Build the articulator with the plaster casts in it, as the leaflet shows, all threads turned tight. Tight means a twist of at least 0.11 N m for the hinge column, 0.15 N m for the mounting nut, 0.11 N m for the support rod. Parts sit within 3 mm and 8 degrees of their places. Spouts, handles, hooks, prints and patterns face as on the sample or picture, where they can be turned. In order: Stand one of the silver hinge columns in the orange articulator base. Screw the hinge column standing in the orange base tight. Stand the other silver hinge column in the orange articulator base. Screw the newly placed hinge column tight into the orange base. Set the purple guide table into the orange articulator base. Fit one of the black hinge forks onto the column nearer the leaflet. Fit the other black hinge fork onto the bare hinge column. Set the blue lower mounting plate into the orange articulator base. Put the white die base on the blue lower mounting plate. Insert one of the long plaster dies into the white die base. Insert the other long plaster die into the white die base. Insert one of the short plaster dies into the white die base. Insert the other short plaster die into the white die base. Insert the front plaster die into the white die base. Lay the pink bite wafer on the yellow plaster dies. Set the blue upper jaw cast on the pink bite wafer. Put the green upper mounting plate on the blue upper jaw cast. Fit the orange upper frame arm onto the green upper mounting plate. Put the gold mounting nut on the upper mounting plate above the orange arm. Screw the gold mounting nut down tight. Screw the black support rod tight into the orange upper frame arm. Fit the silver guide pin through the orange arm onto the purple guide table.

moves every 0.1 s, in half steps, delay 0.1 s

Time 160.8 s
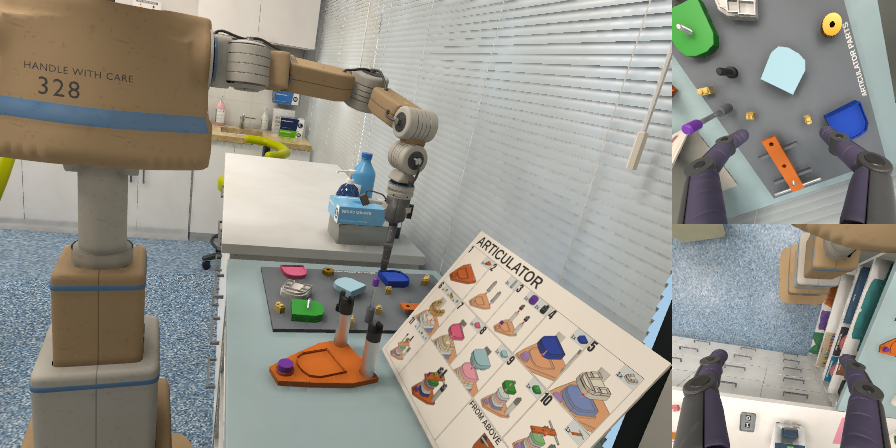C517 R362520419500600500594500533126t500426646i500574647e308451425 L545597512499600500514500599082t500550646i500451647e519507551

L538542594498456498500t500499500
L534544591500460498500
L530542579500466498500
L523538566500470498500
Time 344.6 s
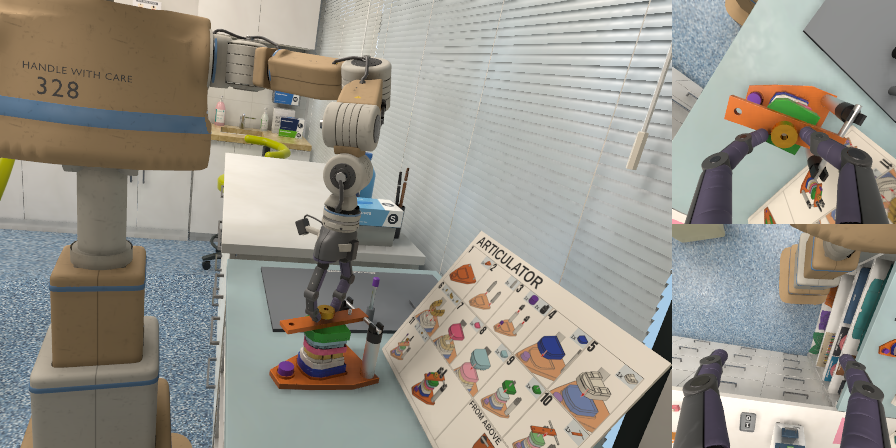C517 R362520419500600500594500533126t500426646i500574647e308451425 L511594433500600500549500587036t500526646i500474646e514503482

L497496504500378500500e496500497
L498496502500380500500e497498494
L498496502500390500500
L498496502500406500500e499506496
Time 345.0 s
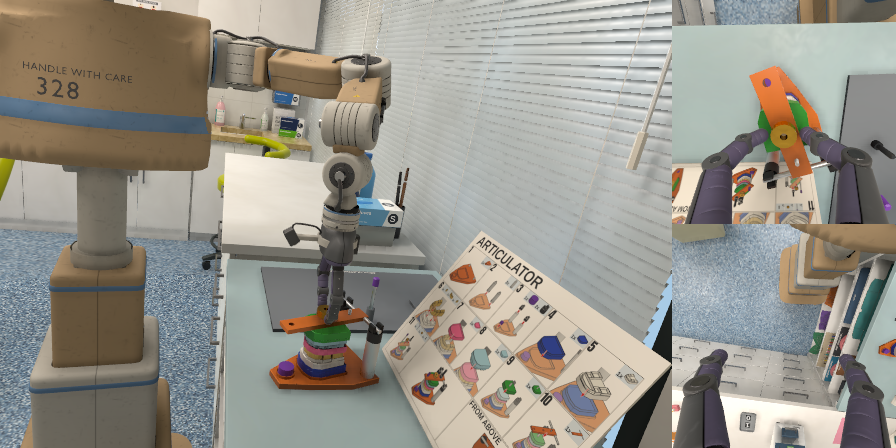C517 R362520419500600500594500533126t500426646i500574647e308451425 L511594433500600500476500597036t500526646i500474646e514502482

L497498504500436500500
L497496504500470500500
hold
hold
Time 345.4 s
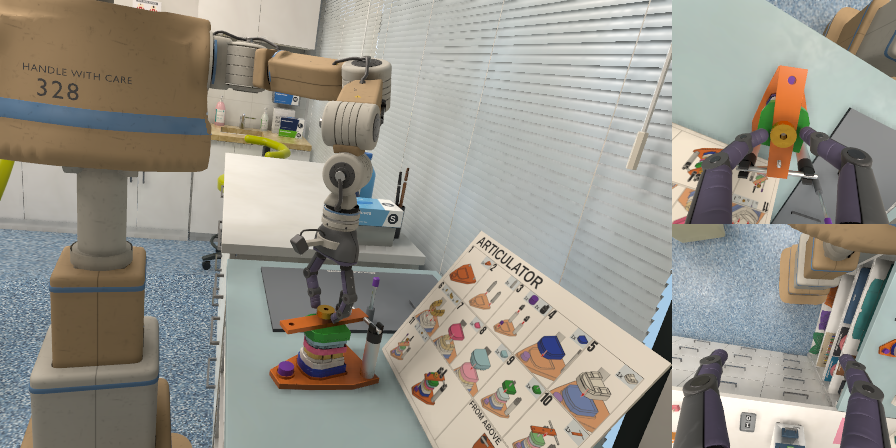C517 R362520419500600500594500533126t500426646i500574647e308451425 L511594433500600500434500575036t500526646i500474646e515503482

L498498502498500500500
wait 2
L498496502
Lt500495500i500505500
hold
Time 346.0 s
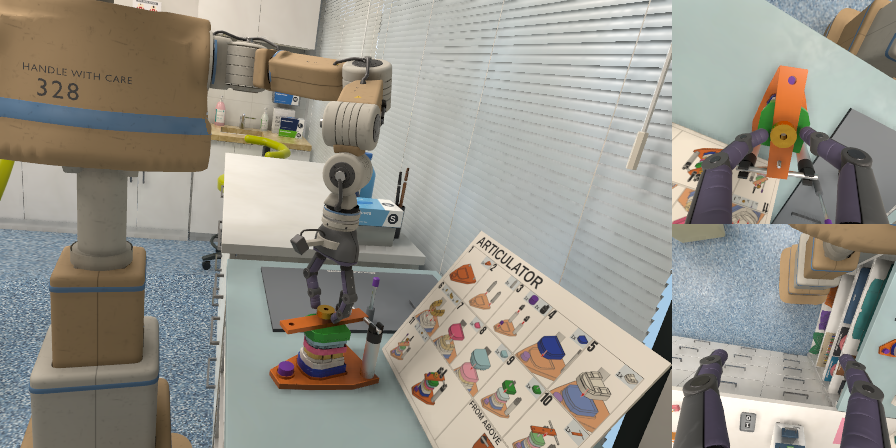C517 R362520419500600500594500533126t500426646i500574647e308451425 L511594433500600499434500575036t500526646i500474646e515503483

hold
Lt500495500i500505500
Lt500499500i500501500
Lt500494498i500509497
Lt500489495i500518493
Lt500485494i500523491
L498498502500514500500i500521492
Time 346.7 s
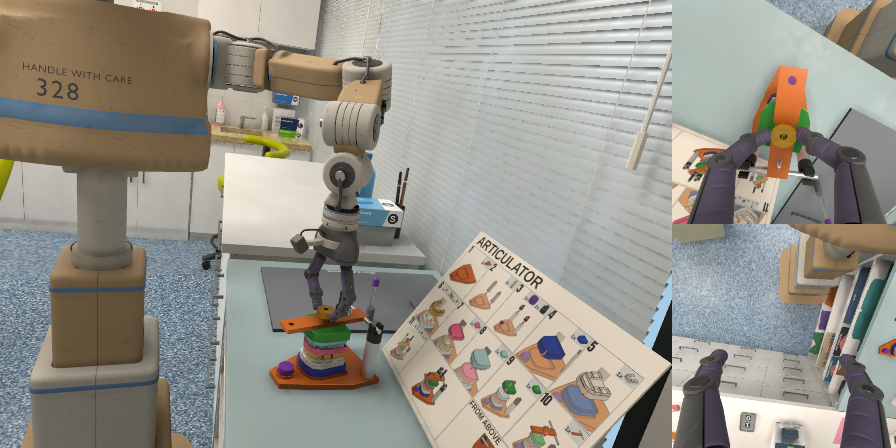C517 R362520419500600500594500533126t500426646i500574647e308451425 L511594433500600499434500575025t500520646i500479646e515503483

L496498501500542500500i500522492
L496498501500574500500
L498500502500600500500e493486489
L498500502500618500500
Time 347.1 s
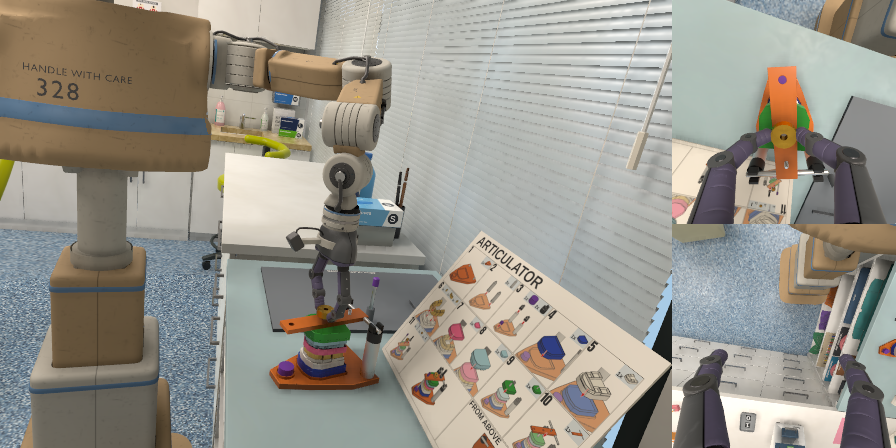C517 R362520419500600500594500533126t500426646i500574647e308451425 L511594433500600500456500590023t500520645i500480646e515503482

L498498502500622498500
L498500502500622498500
L498500502500622500500e491480489
L497500504500622500500e493488491
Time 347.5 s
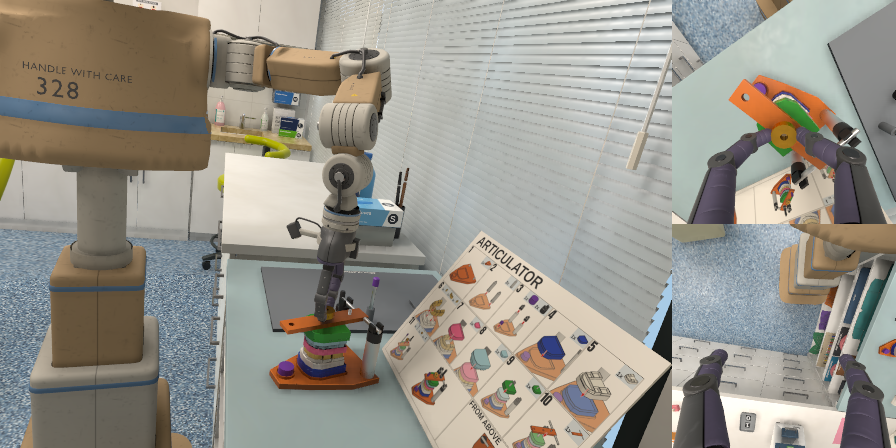C517 R362520419500600500594500533126t500426646i500574647e308451425 L511594433500600500537500593023t500520645i500480646e514499481

L498498502500620500500
L498500502500622500500e499502496
L498500502498624500500
L497500504498624500500e497506496
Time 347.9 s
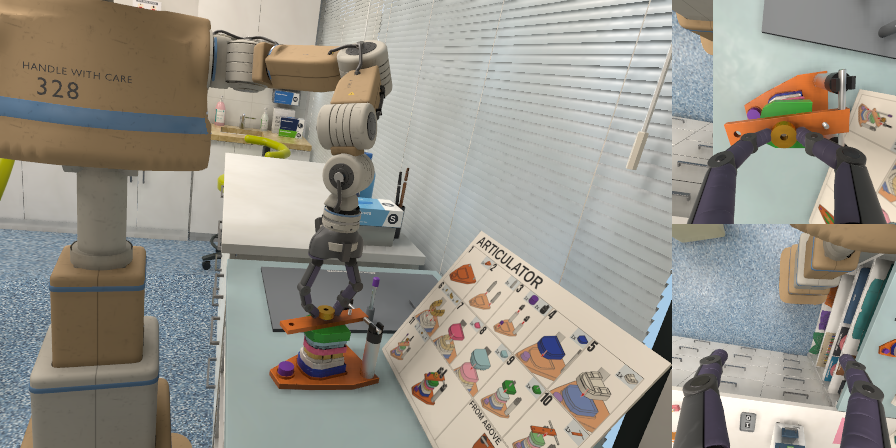C517 R362520419500600500594500533126t500426646i500574647e308451425 L511594433500600501590500543023t500520645i500480646e513497480

L496498501500622498500
L498500502500622498500e497508494
L496500501500624500500
L497500504500622500500e500504498
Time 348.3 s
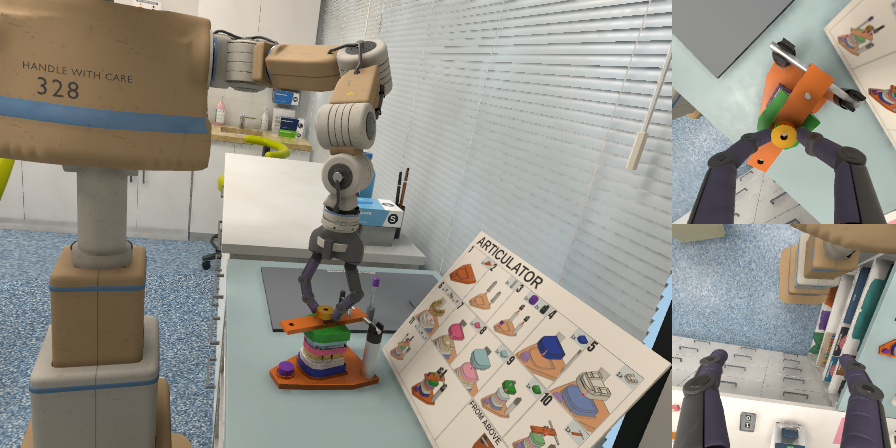C517 R362520419500600500594500533126t500426646i500574647e308451425 L511594433500600500586500449023t500520645i500480646e513497480

L497498504500624500500e500506498
L498500502500622500500
L498500502500622500500e495504493
L496498501498622500500
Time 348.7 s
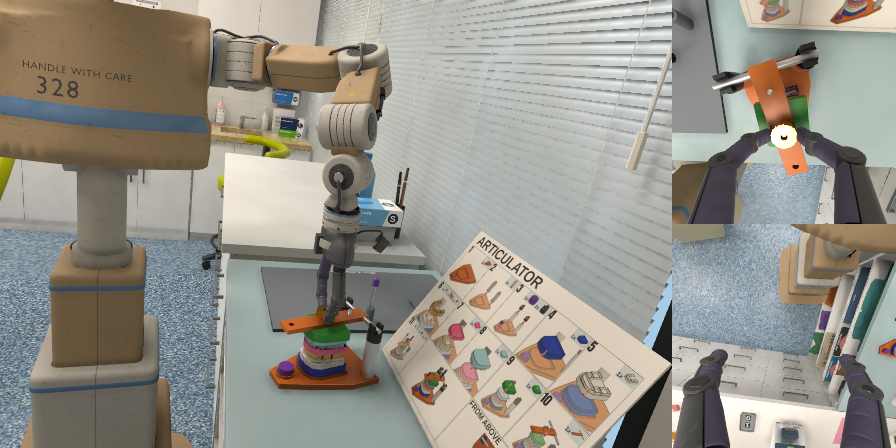C517 R362520419500600500594500533126t500426646i500574647e308451425 L511594433500600501529501404023t500520645i500480646e513497480

L497498504498622500500e500504500
L497500504498622500500
L497500504500620500500e500504498
L496498501500614498500
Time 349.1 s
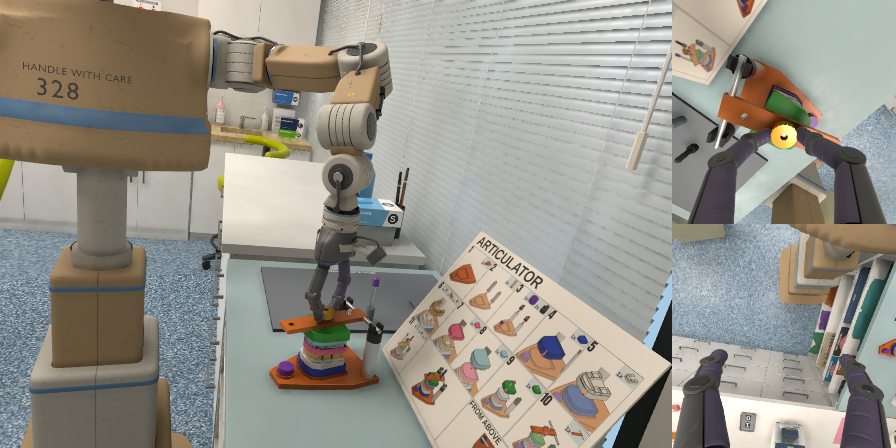C517 R362520419500600500594500533126t500426646i500574647e308451425 L511594433500600500438500422023t500520645i500480646e513497481

L498500502500594498500
L498500502500566500500
L497500504500530500500
hold
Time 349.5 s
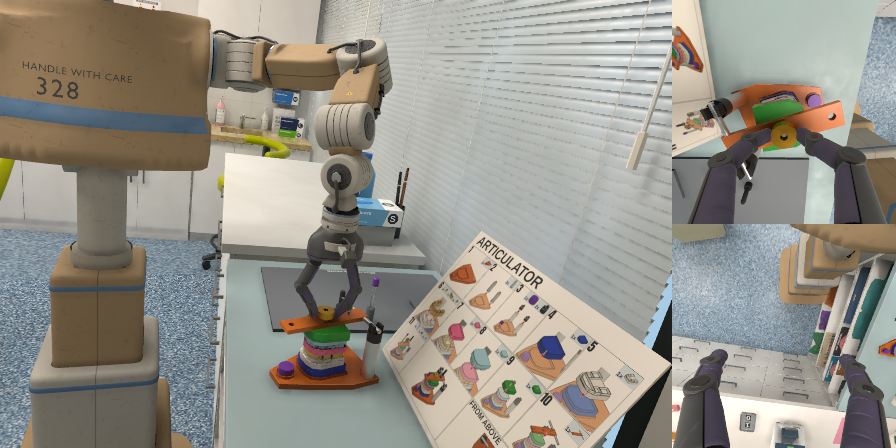C517 R362520419500600500594500533126t500426646i500574647e308451425 L511594433500600500403501477023t500520645i500480646e512496480

hold
Lt500489496i500516494
Lt500496499i500506499
Lt500501500i500499500
Lt500503500i500497500
Lt500504500i500496500
hold
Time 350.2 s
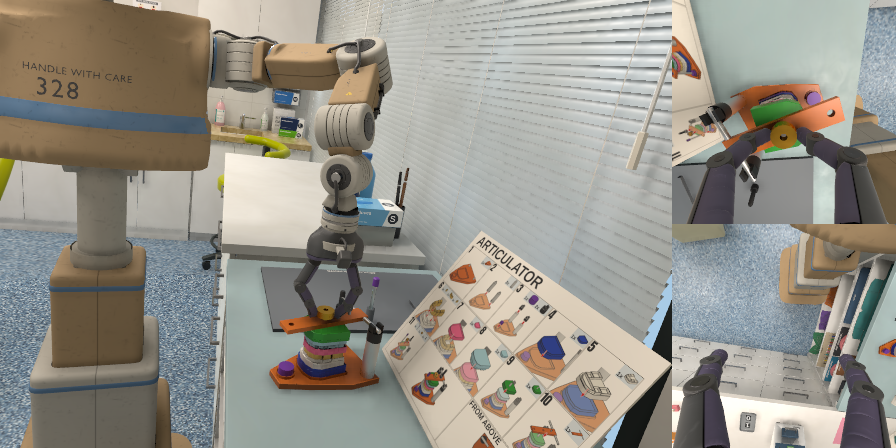C517 R362520419500600500594500533126t500426646i500574647e308451425 L511595433501600500402501480027t500522646i500478646e512496480

hold
Lt500501500i500498500
L498494502500496500500t500501500
L498496502500472500500t500501500
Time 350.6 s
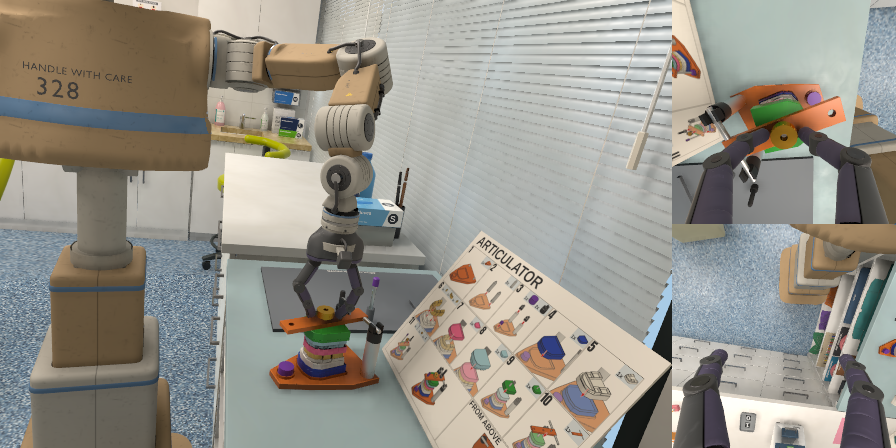C517 R362520419500600500594500533126t500426646i500574647e308451425 L511595433500600500402501480033t500525646i500475646e512496480

L498496502500442500500
L498498502500412500500t500501500
L498496502500390500500
L498496502500382500500
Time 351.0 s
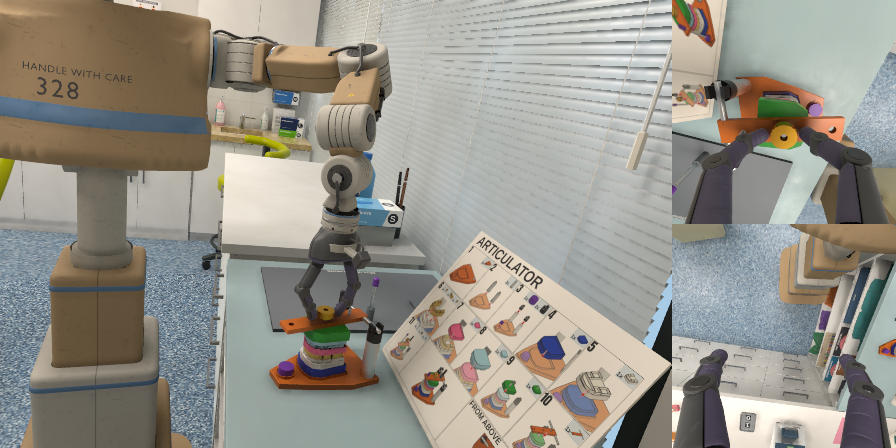C517 R362520419500600500594500533126t500426646i500574647e308451425 L511595433500600500421500438035t500526646i500474646e513498480

L497496504500380500500
L497496504500378500500
L498496502500376500500
L496498501500376500500e499512496
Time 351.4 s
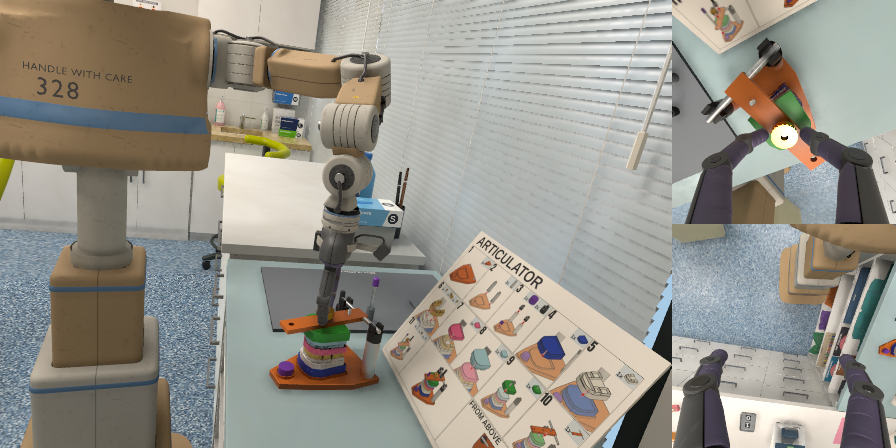C517 R362520419500600500594500533126t500426646i500574647e308451425 L511594433500600500483500401035t500526646i500474646e514501482

L496498501500376500500e497500496
L496496501500380500500
Re506500499 L498494502500378500500e497500494
L498496502500380500500
